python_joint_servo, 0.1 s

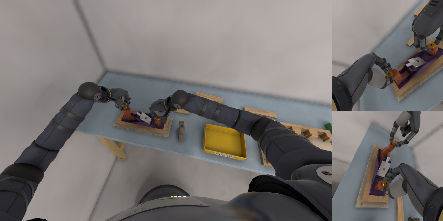R joints 42 31 -64 102 45 -58 11, 498 -30 88, -1 0 -100, 64 77 0, 18, tips 15 30 124, 24 62 125, 7 63 125, -10 43 56, -22 42 51. L joints 36 32 -40 101 41 -71 10, 563 132 140, 0 1 -100, -85 53 0, 17, tips 16 -29 124, 24 -61 126, 6 -62 126, -10 -42 56, -22 -42 51. Torso joints 858. Base. Head -9 55. Camera 122 -11 679, 57 -9 -82, -16 -99 0
right.servo_j([0.740, 0.542, -1.115, 1.779, 0.779, -1.021, 0.192])
right.gripper.move(0.018)
right.move_thumb(0.015, 0.030, 0.124)
right.move_index(0.024, 0.062, 0.125)
right.move_middle(0.007, 0.063, 0.125)
right.move_ring(-0.010, 0.043, 0.056)
right.move_little(-0.022, 0.042, 0.051)
left.servo_j([0.624, 0.557, -0.699, 1.767, 0.718, -1.246, 0.171])
left.gripper.move(0.017)
left.move_thumb(0.016, -0.029, 0.124)
left.move_index(0.024, -0.061, 0.126)
left.move_middle(0.006, -0.062, 0.126)
left.move_ring(-0.010, -0.042, 0.056)
left.move_little(-0.022, -0.042, 0.051)
torso.move(0.858)
base.move(0.000, 0.000, 0.000)
head.move(-0.162, 0.953)

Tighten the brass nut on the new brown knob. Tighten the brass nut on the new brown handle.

right.servo_j([0.626, 0.445, -1.045, 1.850, 0.371, -1.260, 0.691])
right.gripper.move(0.003)
right.move_thumb(0.016, 0.044, 0.120)
right.move_index(0.023, 0.056, 0.123)
right.move_middle(0.006, 0.057, 0.123)
right.move_ring(-0.010, 0.042, 0.056)
right.move_little(-0.021, 0.042, 0.051)
left.servo_j([0.721, 0.588, -0.740, 1.611, 1.112, -1.203, -0.383])
left.gripper.move(0.002)
left.move_thumb(0.015, -0.040, 0.121)
left.move_index(0.023, -0.054, 0.124)
left.move_middle(0.006, -0.054, 0.123)
left.move_ring(-0.011, -0.043, 0.056)
left.move_little(-0.021, -0.041, 0.052)
